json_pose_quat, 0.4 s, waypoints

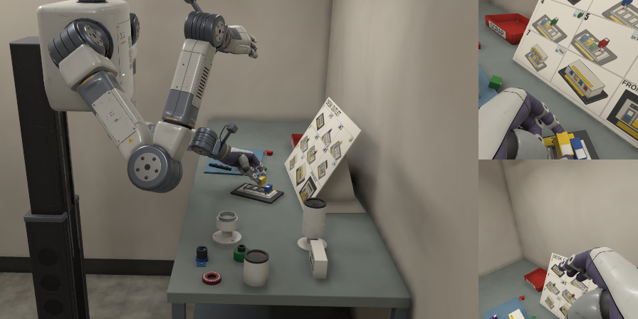R 405 -67 493, -20 75 -63, 84 46 28, 96, tips 15 -12 123, 21 106 124, 4 106 125, -13 107 122, -28 104 102. L 512 157 59, 63 -33 -70, -47 -89 0, 13, tips 14 -28 124, 16 -67 125, 7 -45 63, -10 -43 56, -22 -42 51. Base. Camera 447 -1429 700, 0 94 -34, 100 1 2
{"right": {"position": [0.405, -0.067, 0.493], "rotation": [0.287, -0.407, -0.805, -0.322], "gripper": 0.096, "thumb": [0.015, -0.012, 0.123], "index": [0.021, 0.106, 0.124], "middle": [0.004, 0.106, 0.125], "ring": [-0.013, 0.107, 0.122], "little": [-0.028, 0.104, 0.102]}, "left": {"position": [0.512, 0.157, 0.059], "rotation": [0.094, 0.896, -0.220, 0.374], "gripper": 0.013, "thumb": [0.014, -0.028, 0.124], "index": [0.016, -0.067, 0.125], "middle": [0.007, -0.045, 0.063], "ring": [-0.010, -0.043, 0.056], "little": [-0.022, -0.042, 0.051]}, "base": [0.000, 0.000, 0.000]}

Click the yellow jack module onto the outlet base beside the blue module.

{"left": {"position": [0.513, 0.157, 0.039], "rotation": [0.098, 0.898, -0.210, 0.375], "gripper": 0.000, "thumb": [0.016, -0.049, 0.117], "index": [0.018, -0.045, 0.118], "ring": [-0.011, -0.043, 0.056]}}
